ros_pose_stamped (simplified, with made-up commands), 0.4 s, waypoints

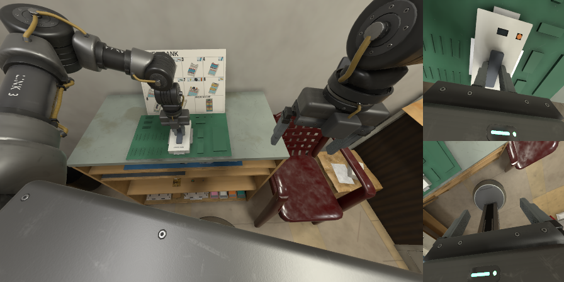R 337 -147 1171, 0 0 -100, 0 -100 0, 110. L 486 241 929, 1 0 -100, 25 -97 0, 25. Base. Camera 121 15 1430, 57 12 -81, 21 -98 0
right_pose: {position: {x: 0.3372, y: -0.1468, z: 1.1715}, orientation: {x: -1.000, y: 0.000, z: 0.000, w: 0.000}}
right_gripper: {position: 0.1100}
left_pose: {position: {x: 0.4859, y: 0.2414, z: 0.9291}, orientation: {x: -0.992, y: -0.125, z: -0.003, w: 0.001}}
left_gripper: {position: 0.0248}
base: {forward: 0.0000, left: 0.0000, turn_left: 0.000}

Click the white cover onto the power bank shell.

right_pose: {position: {x: 0.3373, y: -0.1464, z: 1.1712}, orientation: {x: -1.000, y: 0.000, z: 0.000, w: 0.000}}
left_pose: {position: {x: 0.4861, y: 0.2414, z: 0.9290}, orientation: {x: -0.992, y: -0.125, z: 0.002, w: 0.001}}
left_gripper: {position: 0.0398}
